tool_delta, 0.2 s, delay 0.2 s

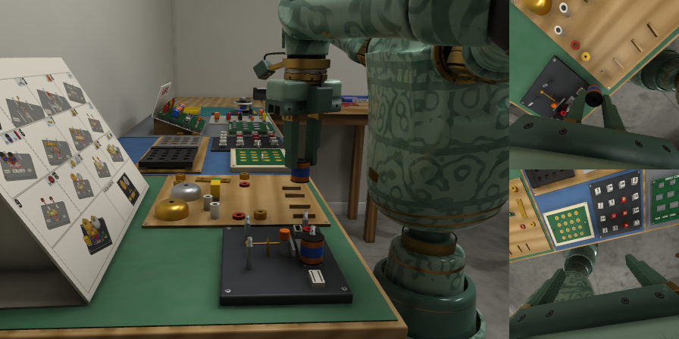R 91 -37 1145, 0 100 0, -6 0 100, 110. L 75 152 614, -1 100 0, 84 0 55, 29. Base. Camera 266, 0 27 96, 100 -1 0

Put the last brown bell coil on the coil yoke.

R500500500500500500500 L435457501500499500495 B500500500
